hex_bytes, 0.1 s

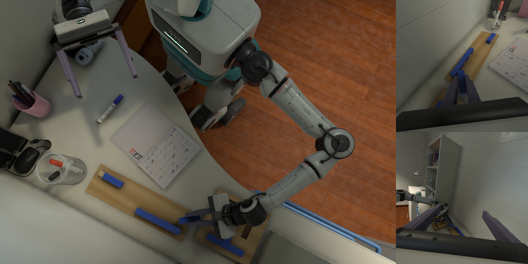R -213 671 250, 39 9 -92, -92 -7 -40, 128. L -13 1031 -103, -69 71 -14, -21 0 98, 21. Base. Camera 1104, 1 98 19, 100 -1 0

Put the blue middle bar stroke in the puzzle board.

8008008008008008000007E47E97E38A27FF76AFFF800800800
